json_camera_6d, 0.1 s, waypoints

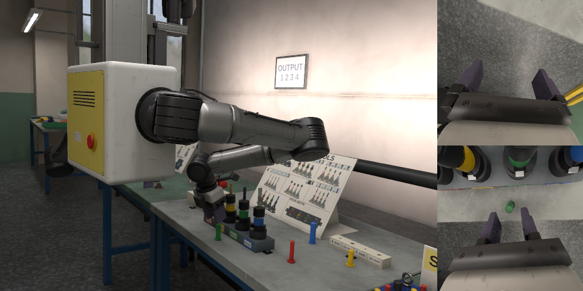R -9 222 1176, 26 90 35, 62 13 -78, 40. L -298 142 1444, -4 99 13, 62 13 -78, 94. Base. Camera 458, 4 -99 -13
{"right": {"position": [-0.009, 0.222, 1.176], "rotation": [0.745, -0.415, 0.522, 0.616, 0.129, -0.777], "gripper": 0.040}, "left": {"position": [-0.298, 0.142, 1.444], "rotation": [0.785, -0.050, 0.618, 0.619, 0.125, -0.776], "gripper": 0.094}, "base": [0.000, 0.000, 0.000]}

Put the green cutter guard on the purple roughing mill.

{"right": {"position": [-0.010, 0.231, 1.178], "rotation": [0.749, -0.420, 0.512, 0.608, 0.128, -0.784], "gripper": 0.040}, "left": {"position": [-0.298, 0.141, 1.444], "rotation": [0.785, -0.050, 0.618, 0.619, 0.126, -0.775], "gripper": 0.094}, "base": [0.000, 0.000, 0.000]}
